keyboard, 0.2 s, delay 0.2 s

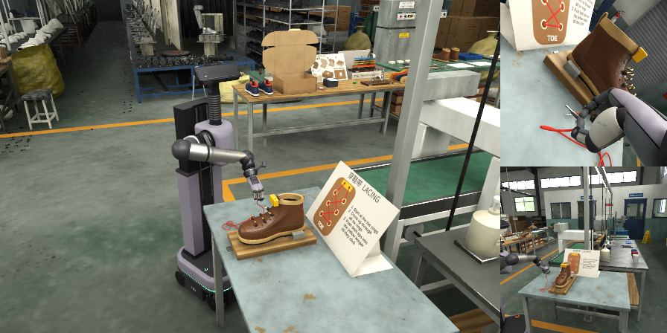R 37 881 1441, 7 100 3, 35 0 -94, 0, tips 15 32 90, 16 44 91, 6 36 58, -8 35 51. Base. Camera 968, 0 44 90, 100 1 0

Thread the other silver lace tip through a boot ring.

> a24 r15 s39
